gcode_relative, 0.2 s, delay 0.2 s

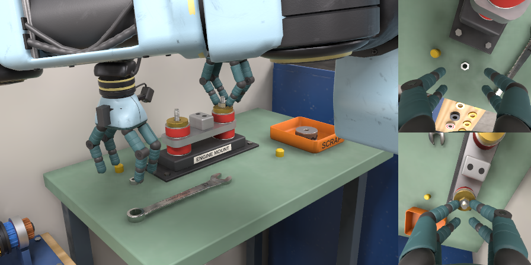R 500 -80 112, 0 0 -100, 94 33 0, 15, tips 18 -16 131, 19 16 131, -19 15 131, -19 -16 131. L 482 182 41, 0 -1 -100, -93 -36 0, 66, tips 18 42 130, 19 -41 131, -19 -41 131, -19 41 131. Base. Camera -119 495 346, 73 -59 -35, -64 -77 -4

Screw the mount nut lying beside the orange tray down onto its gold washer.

T1 G91 G1 X-0.4 Y0.0 Z-0.8 A0.0 B0.0 C-0.8 S16.7
T1 M100 (index) 0.0 2.3 0.1
T1 M100 (middle) 0.0 -3.0 1.0
T1 M100 (ring) 0.0 3.0 1.0
T2 G91 G1 X0.0 Y0.0 Z0.0 A0.0 B0.0 C0.0 S66.7
